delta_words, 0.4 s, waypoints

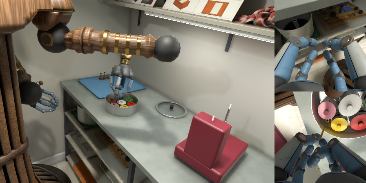R -43 538 1082, -7 94 -34, 98 0 -19, 0, tips 0 -11 179, -26 0 121, 0 8 178, -40 0 179. L -473 732 1217, 84 49 23, 52 -60 -61, 29, tips 0 25 178, 24 0 178, 0 -24 178, -24 0 178. Base. Camera 1495, 5 42 91, 99 -12 0

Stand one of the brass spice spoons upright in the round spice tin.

R right 3 down 43 away 2t500510494i500500500m501488493r501500501 L right 0 open 1i500500500m500500500r500500500 B500500500
